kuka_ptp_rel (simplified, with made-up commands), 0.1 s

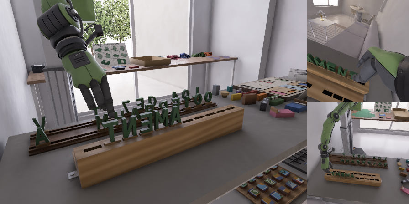R joints -59 73 32 23 150, 80 -827 168, 25 7 -97, 15 -99 -3, 15, tips 14 26 125, 15 68 126, 6 43 74, -10 40 65. Torso joints 817. Base. Camera 49 -1249 321, 30 90 -32, 94 -33 -3

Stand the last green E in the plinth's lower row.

PTP_REL {A1 0.13, A2 -0.14, A3 0.40, A4 -0.46, A5 -0.18}
SET_torso({t1 4.0})
